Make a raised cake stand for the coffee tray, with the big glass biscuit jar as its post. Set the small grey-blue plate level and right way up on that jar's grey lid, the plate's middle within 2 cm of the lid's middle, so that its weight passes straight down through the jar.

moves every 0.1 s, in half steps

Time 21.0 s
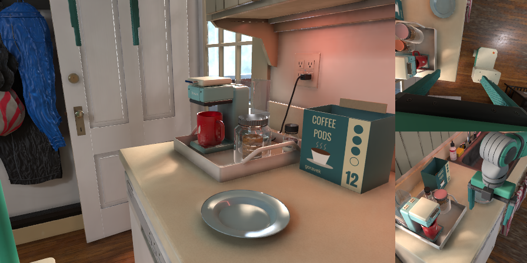C516 R443495437500600500408500460128e447457346

R500500500500500500460
R503504494500500498460
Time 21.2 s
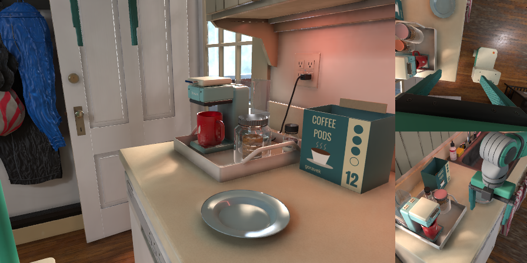C516 R443495437500600500408500460105e447457346

R506510487500500498460
R514524472503500496460
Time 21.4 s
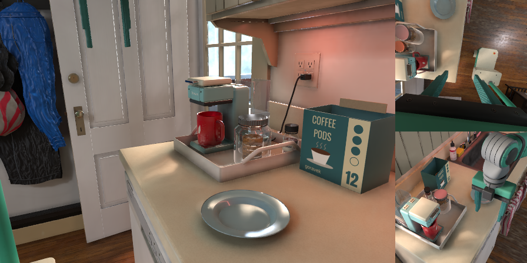C516 R444497435502600500408501460066e447458344

R523540455505498493460
R531550440506498489477
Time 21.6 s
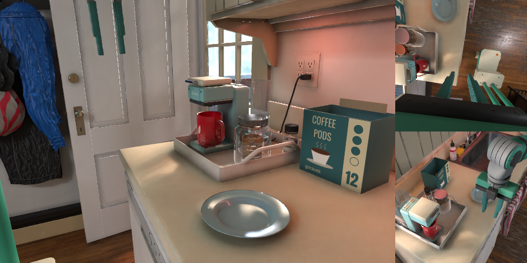C516 R447502429505600502409506459028e447461338

R536558431506498487500e476516400
R537564425508498487500e469518392
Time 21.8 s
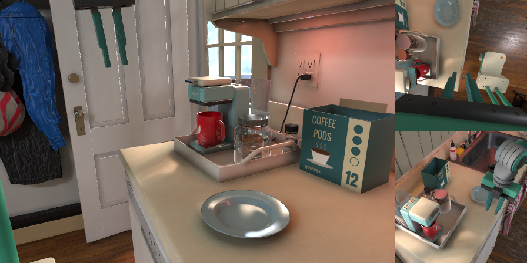C516 R452509421510599505410511459028e445463327

R536562420508498487500
R538562423508498487500
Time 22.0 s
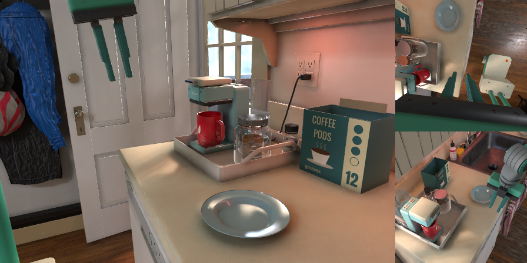C516 R456516412515599508411517458028e442468315

R538562423508498485500
R540560423509498481500
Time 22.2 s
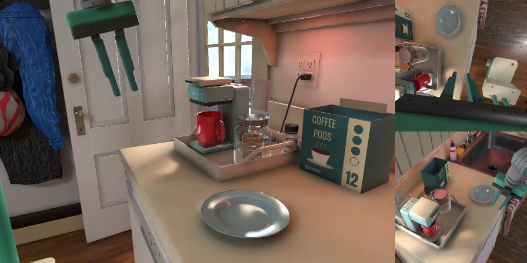C516 R460523404521597512412524458028e438475304

R539558425511498477500
R539558427514498474500
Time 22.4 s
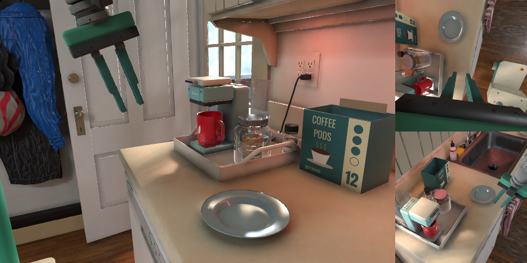C516 R465529396529594517415534459028e433482293

R539556429516496470500e423598402
R538552431517496468500e411610406
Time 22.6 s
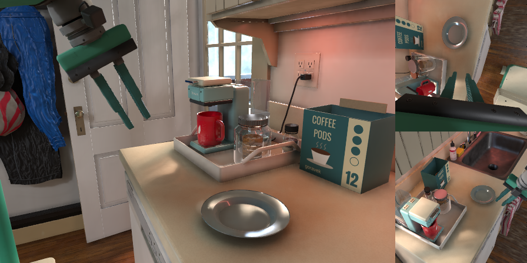C516 R468534390537590522419543460028e424493282

R538552431517496466500e397616416
R538552431517496466500e383624426
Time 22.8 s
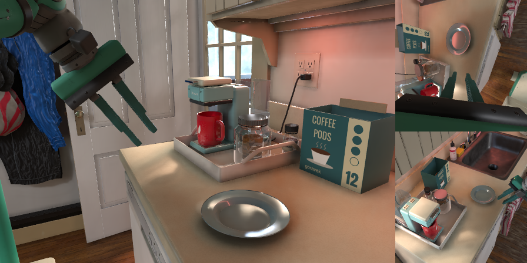C516 R474541381550581531428558462028e413506272

R538552431517496466500
R538552433517496466500
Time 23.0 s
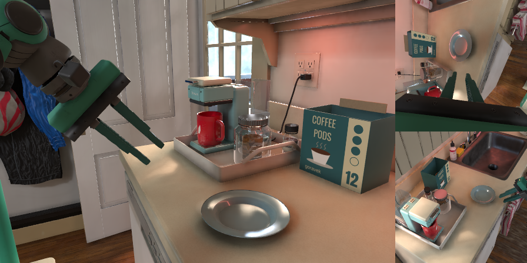C516 R478547373559572537437569466028e399521265

R538554435517496468500
R539554437517496468500
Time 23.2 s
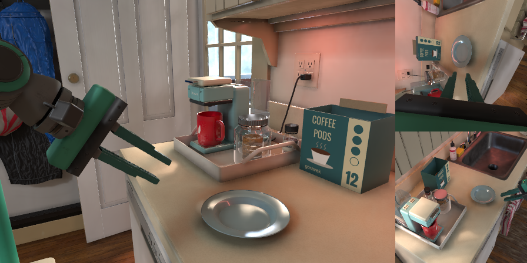C516 R482553366566562543446579470028e384535262

R541556439517496466500
R542558448515498468500e392606533
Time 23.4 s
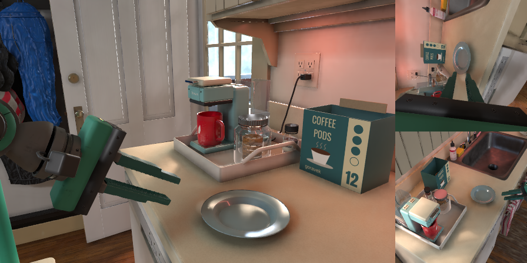C516 R487559360573550548457587474028e369548263

R544556462514498472500e424586537
R542548478511498477500e457556530
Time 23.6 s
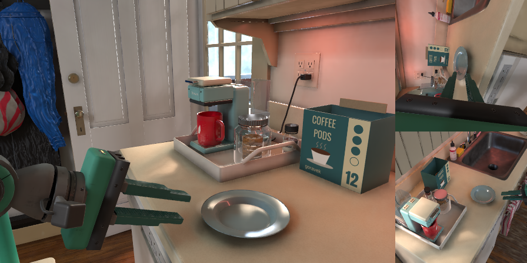C516 R492565357577539551467592479028e360557267

R536538489509498483500e483534522
R526526500505498491500
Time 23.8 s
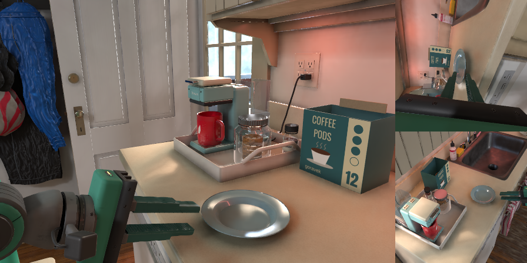C516 R496569356578534553472594481028e358561269

R518512505503500496500
R507504505
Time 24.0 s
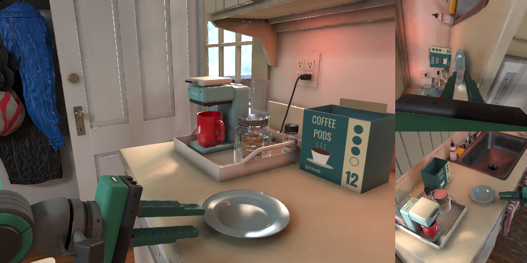C516 R497570357578532553473595482028e359562270

hold
R500500500
hold
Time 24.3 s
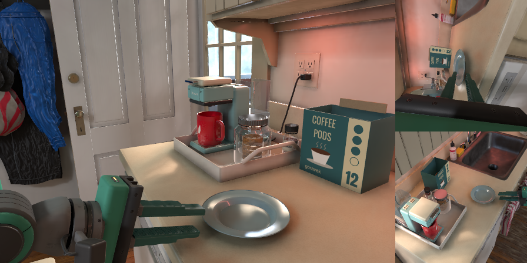C516 R497570357579533553473595482028e359563271

hold
R504502503
R507506505
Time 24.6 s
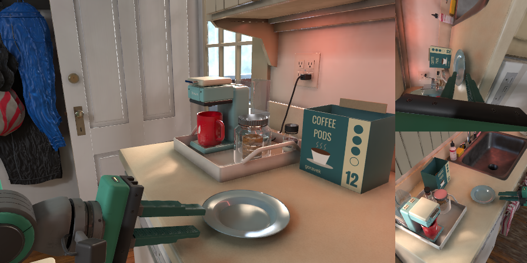C516 R497570357579533553473595482028e359563271

R513510510
R518514515
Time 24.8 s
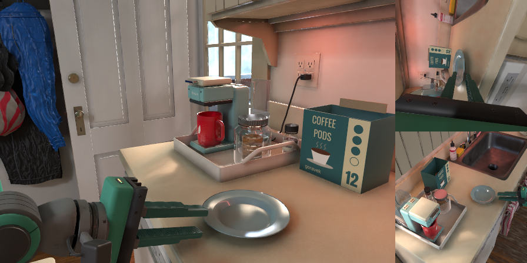C516 R499571358578533553473595482028e361564272

R522512515
R522508515
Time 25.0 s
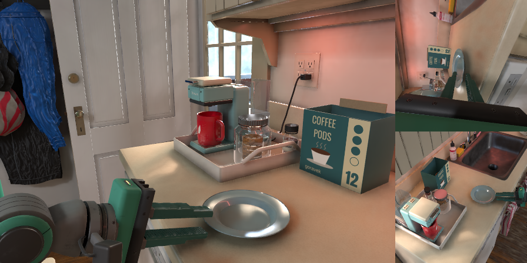C516 R501573360578533553473595482028e363565273

R522504515
R520502513
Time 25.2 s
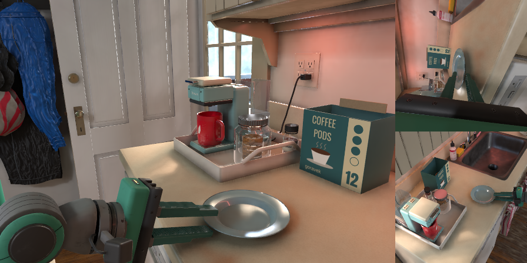C516 R504573362578533553473595482028e366566275

R515502508
R509500505
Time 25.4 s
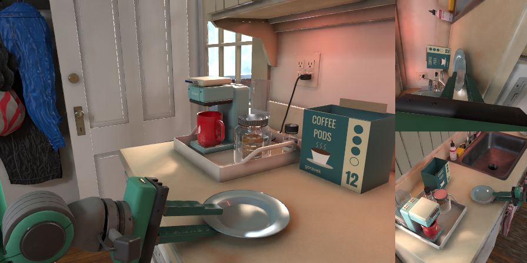C516 R505574363578533553473594482028e368567276

R506500503
hold
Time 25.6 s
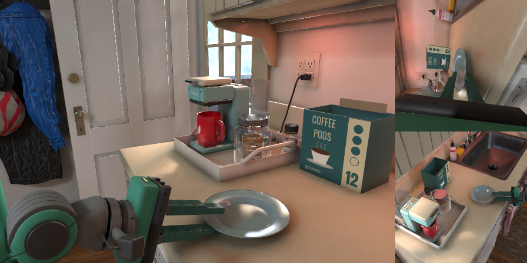C516 R506574363578533553473595482028e369567276

hold
R500498500500500500472
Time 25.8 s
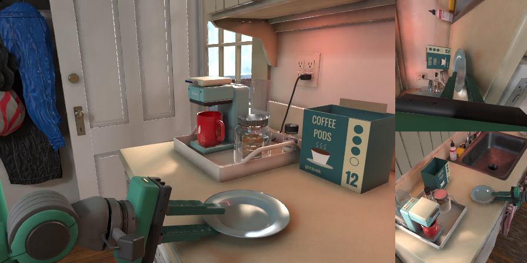C516 R506574363578533553473595482028e369567276

hold
R500500500
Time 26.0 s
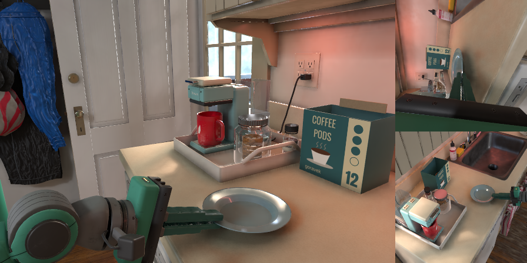C516 R506574363578533553473594482004e369567276

hold
hold
hold
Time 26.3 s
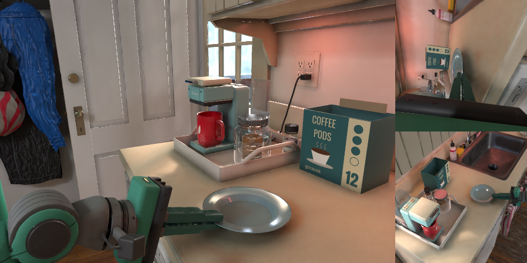C516 R506574363578533553472594481004e369567276

hold
R500492500
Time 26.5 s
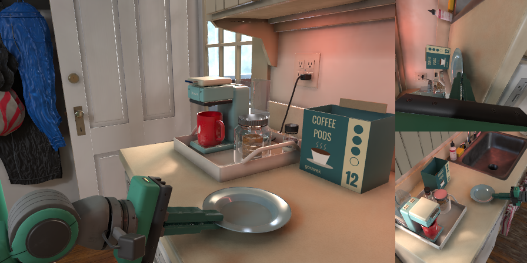C516 R506574363578533553472594481004e369567276

R500486500
R501468504
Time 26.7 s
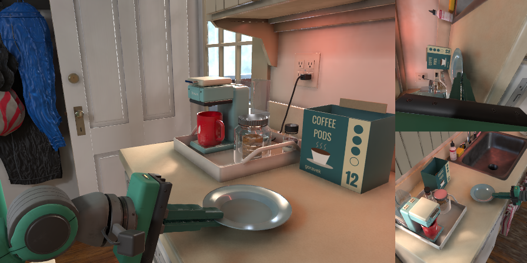C516 R506572363578533552472594482004e370566276

R503448508503498496500
R504426517503496496500
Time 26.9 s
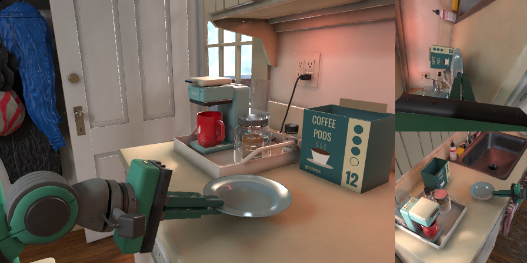C516 R506565365578533554473595482004e372565275

R508410525502496498500
R512404540501494496500
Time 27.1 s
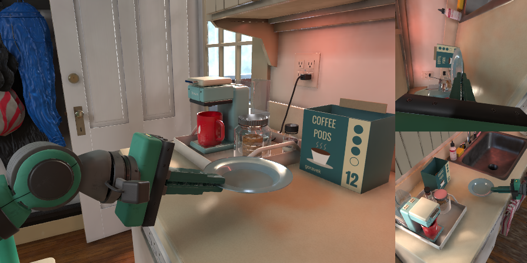C516 R508555368577533555473594481004e377561274

R516408555501494496500
R520418570502494498500
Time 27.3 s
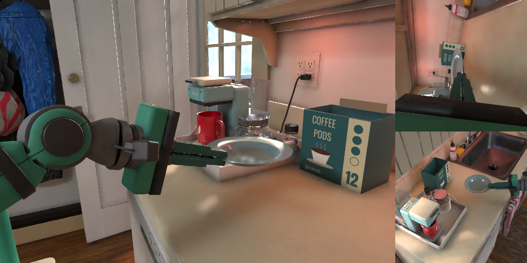C516 R509545375576533557474594480004e385556274

R525430580502494498500
R527442589503494496500
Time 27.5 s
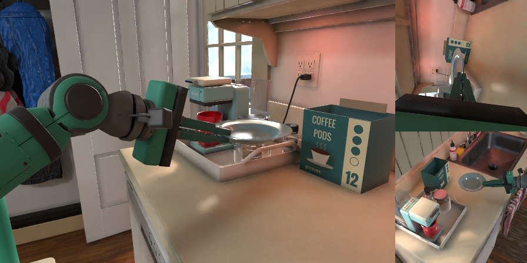C516 R512538384574533558474594480004e395552276

R527454595503494496500
R528464599502494498500
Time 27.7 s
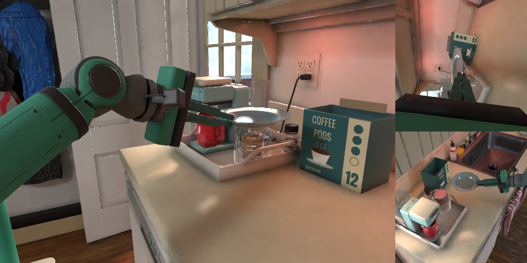C516 R515534395573532560475595480004e405550281

R529474603500492498500
R529482605500492498500
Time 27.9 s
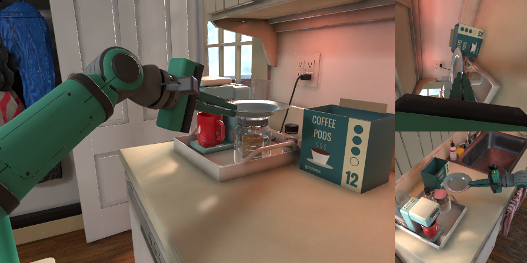C516 R518531407571533562476595478004e414547288

R529488603502494498500
R527494593502494498500
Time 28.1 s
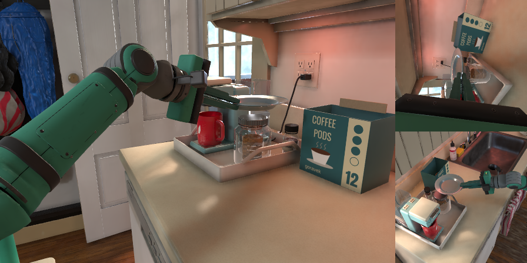C516 R520531416570533564476595478004e423546295

R523498578
R516498557502498498500
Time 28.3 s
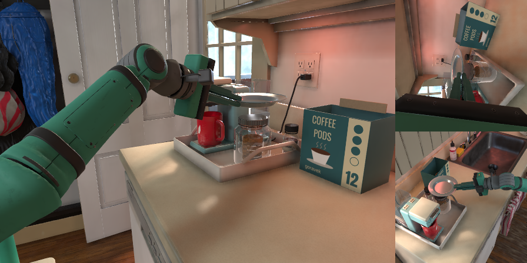C516 R523530427569532565476595478004e428545302

R509500534500498498500
R504498515
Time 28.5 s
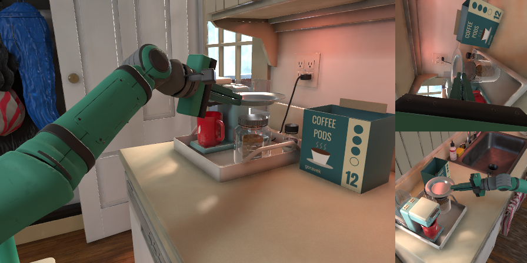C516 R524530429569532565477595478004e430544305

hold
R500498500502500498500
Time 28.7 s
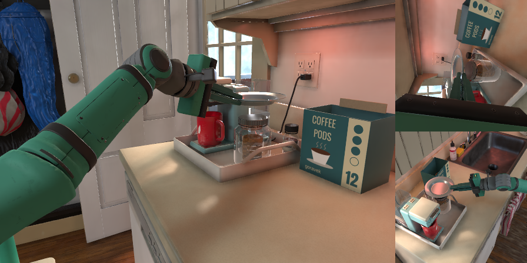C516 R524530430569532565477595478004e431544305

hold
R500500500
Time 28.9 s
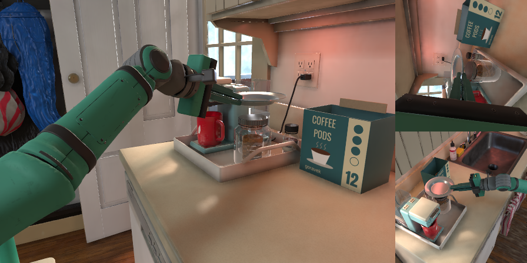C516 R524530430569532565477595478004e431544305

R500502500
R500506500
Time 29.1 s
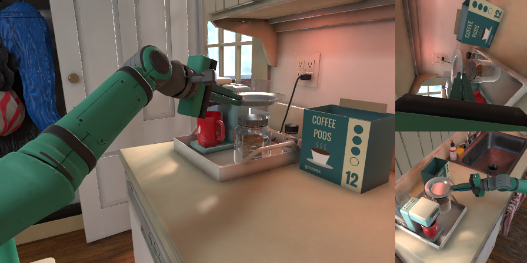C516 R524531430569532565477595478004e430545306

R500516500
R500526500
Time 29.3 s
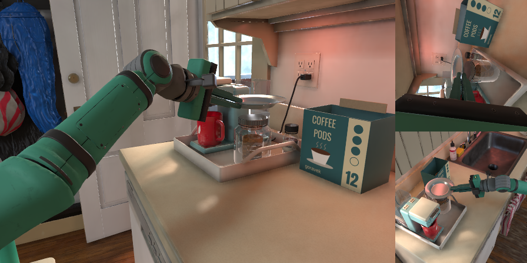C516 R524533430569532565477595478004e430546306

R498530500
R498528502
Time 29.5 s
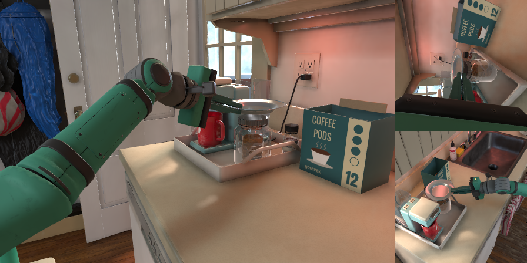C516 R524537430569532566477595478004e429548306

R500522502
R500516500
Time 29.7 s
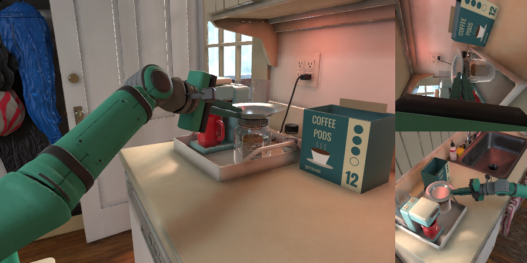C516 R524539430569532565477595478004e428550306

R500508498
R500504498
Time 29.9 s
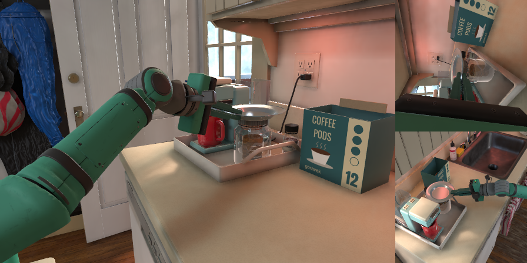C516 R524540430569532565477595478004e427551306

hold
hold
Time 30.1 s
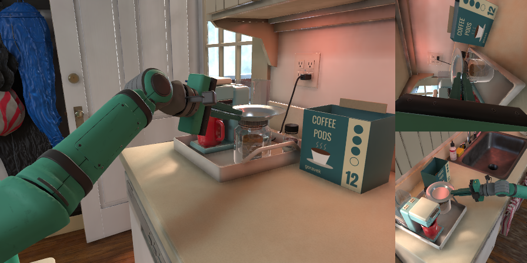C516 R524540430569532566477595478004e427551306

R500498500502500498540
R500500500500500500540
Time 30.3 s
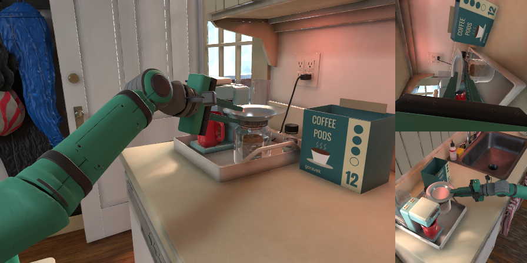C516 R524540430569531566477595479036e427551306

R500502500500500500539
hold
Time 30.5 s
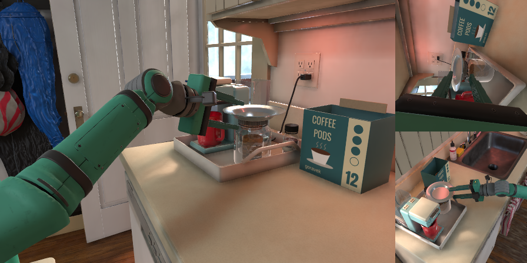C516 R524540430569531566477595479060e427551306

hold
hold
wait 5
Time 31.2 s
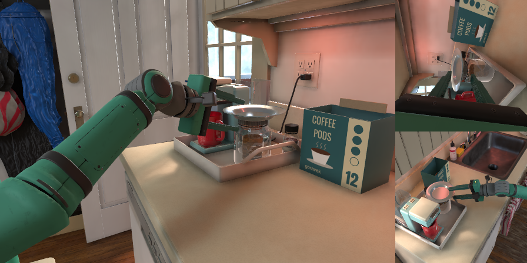C516 R524540430569531566477595479060e427552306

R496498497
R493496495
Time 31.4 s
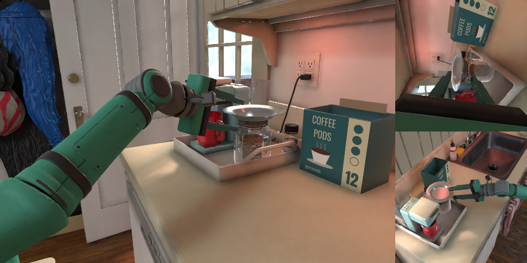C516 R524540430569531566477595479060e427552306

R484492486
R473488476
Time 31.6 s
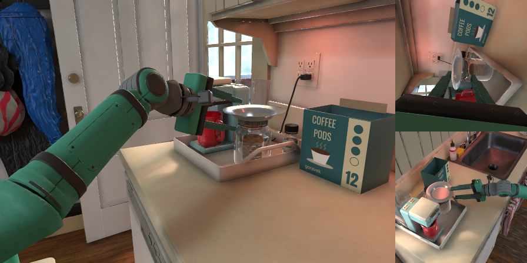C516 R521539428569531566478595479060e426552305

R461482462
R450476452
